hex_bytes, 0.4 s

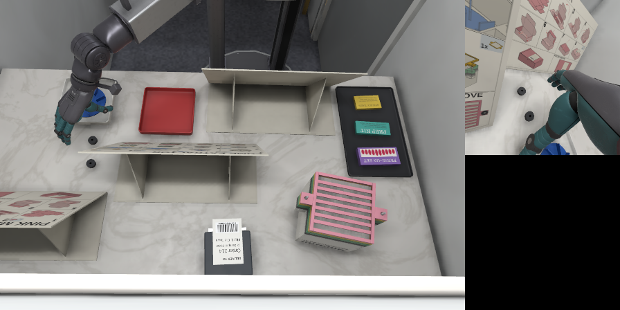R -386 794 428, 0 100 -1, -68 -1 -74, 93, tips 15 -29 111, 21 119 109, 4 121 113, -13 121 110, -28 110 92. Base. Camera 902, 2 92 40, 100 -3 0

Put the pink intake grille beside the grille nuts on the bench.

B1F5D754380A81FAE20007FF86B82C8007C48298007B58308017B68308017D9820800800800
